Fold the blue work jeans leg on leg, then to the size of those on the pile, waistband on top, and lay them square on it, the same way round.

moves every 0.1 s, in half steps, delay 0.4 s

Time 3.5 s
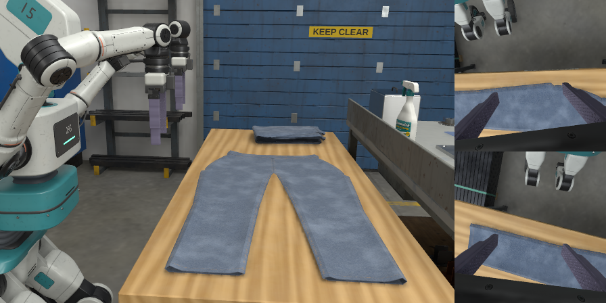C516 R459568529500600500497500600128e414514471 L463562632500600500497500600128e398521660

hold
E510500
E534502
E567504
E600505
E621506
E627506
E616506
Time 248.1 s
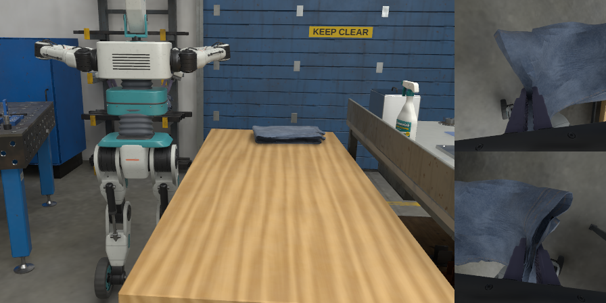C516 R411586866466594496593534510018e497519829 L349587857534594504593466510009e272519802

B530500500
B524500500
B518500500
B512500500
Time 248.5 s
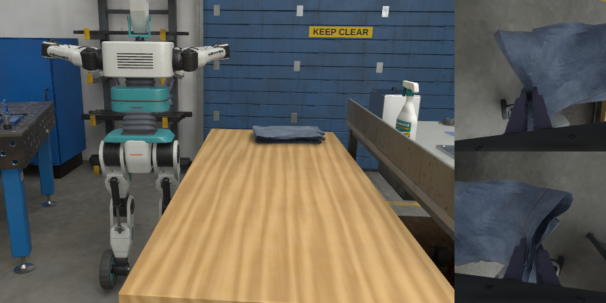C516 R410586887466594496593534510018e497519849 L349587877534594504593466510009e271519823

B506500500
hold
hold
R500498498500500500500 L500498498
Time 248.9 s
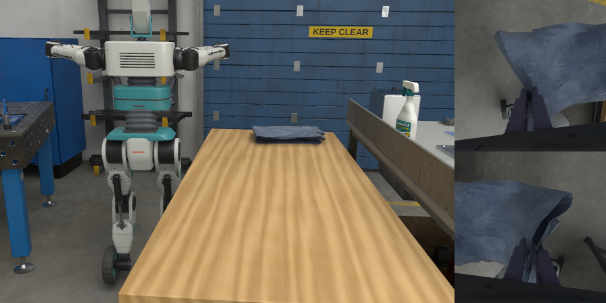C516 R410586898466594496593534510018e497519860 L349587888534594504593466510009e271519834

L500500500500500500500
hold
hold
hold
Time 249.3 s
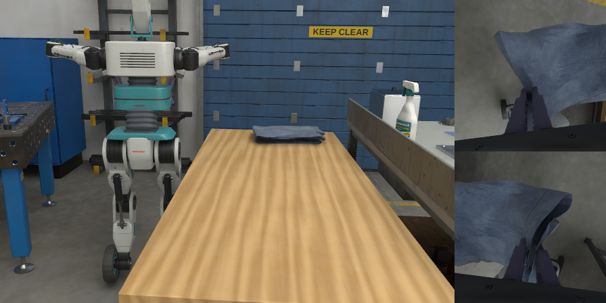C516 R410586899466594496593534510018e497519862 L349587889534594504593466510009e271519835

hold
hold
hold
hold
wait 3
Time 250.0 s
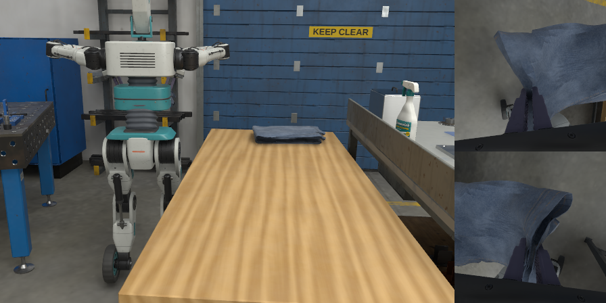C516 R410586899466594496593534510018e497519862 L349587890534594504593465510009e271519835

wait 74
B501500496
B502500489
B503500481
B504500473
B505500465
R504498500 L500498500 B506500457
L502498500 B507500450
B508499443
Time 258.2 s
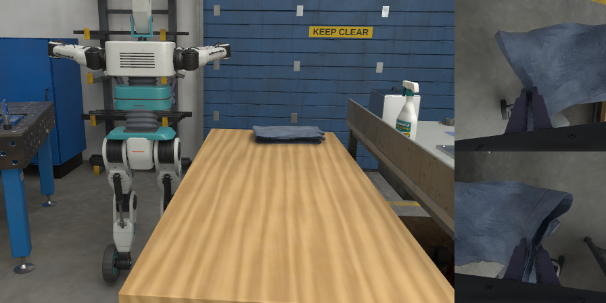C516 R413586899466594497594534507018e499519860 L352587892535594503594465507009e273519840

B509499438
B510499433
B510500428
R502496498 B510499424
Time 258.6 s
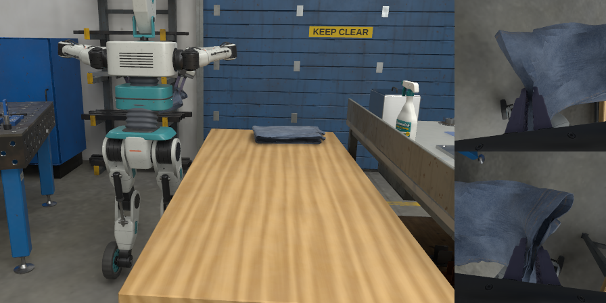C516 R428586899466594501594534495018e508519848 L366587899535594499594465495009e281519858

L500496500 B511499422
R502496499500502500500 B512499420
R502498499 L500498500 B512499418
B511499417
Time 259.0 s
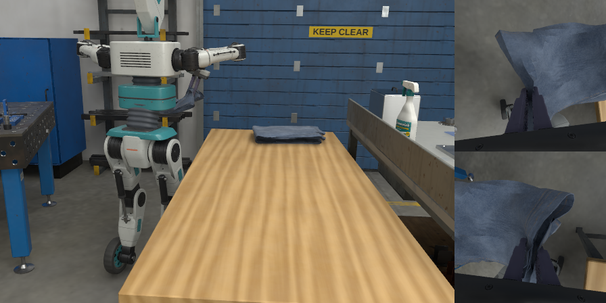C516 R452586894467594508591534477018e520519829 L391587907533594492591465477009e299519884

B511499418
B511499420
B511500422
R500498500 B511500425
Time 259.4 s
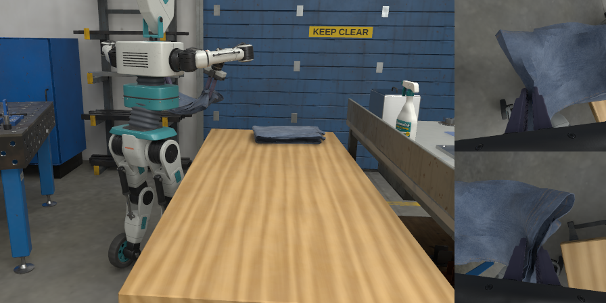C516 R478586883470594516582534455018e528519802 L422587910530594484583465456009e327519909

B510499429
B509499433
B509499438
B508500445
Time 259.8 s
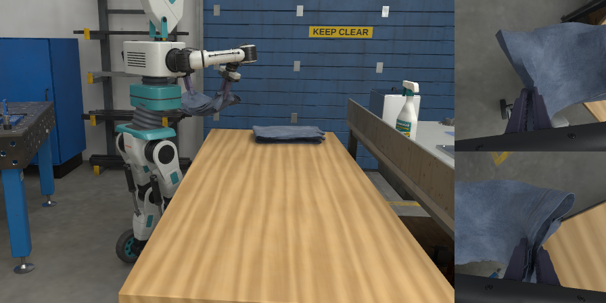C516 R500586864475594523569535436018e529519774 L453587905525594477569466437009e361519927

B507500452
B506500458
L496496502 B505500465
R500498500 B504500473
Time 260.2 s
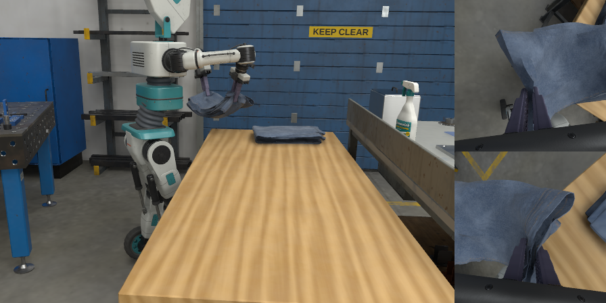C516 R515586846480594528554535423017e525519752 L477587894520594472555466424009e392519936

B502500482
R499496502 B501500490
L497498501 B503500497
R500496500500500500500 B510500500
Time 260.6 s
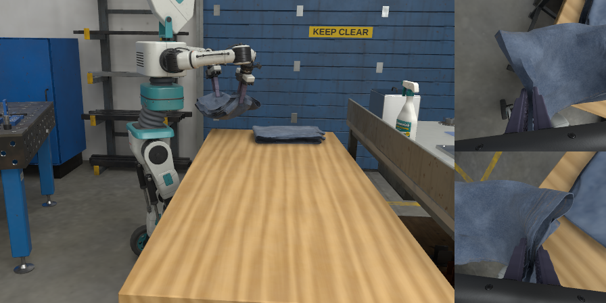C516 R523586832484594531544535417017e520519738 L491587886516594470544466417009e412519938

B515500501
B512500500
hold
hold
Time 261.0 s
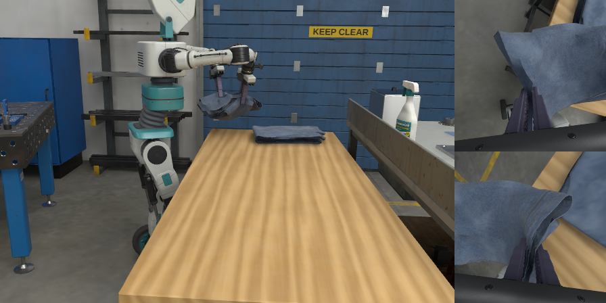C516 R524586829485594531541534415017e519519735 L495587883515594469541465416009e418519938

hold
hold
hold
hold
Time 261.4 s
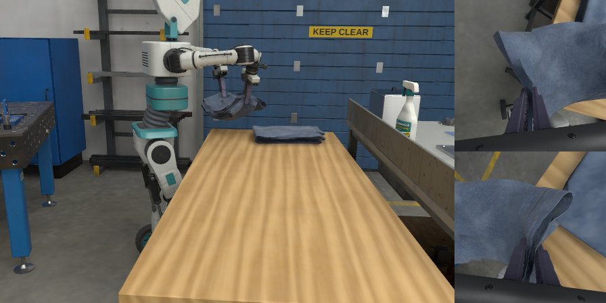C516 R529587831484594531541535416017e523519736 L500587885515594469542465416009e422519940

hold
hold
R500498500500500500500 L500500500
hold
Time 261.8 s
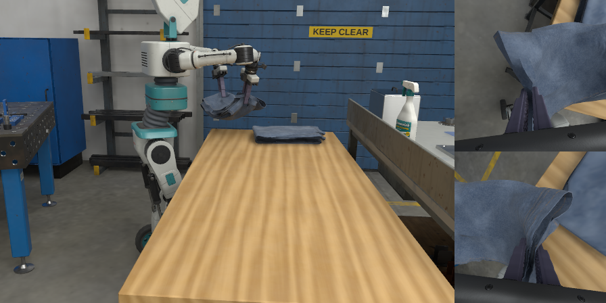C516 R529586831485594531541535416017e523519736 L499587885515594469541465416009e421519940

E490498
E466493
E436488
E416484
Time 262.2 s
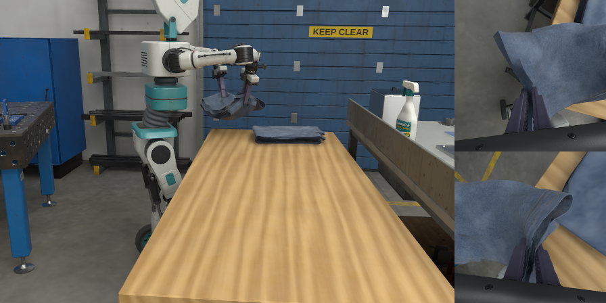C516 R528586831485594531541535416017e523519736 L499587885515594469541465416009e421519940

E416485
E438489
hold
hold
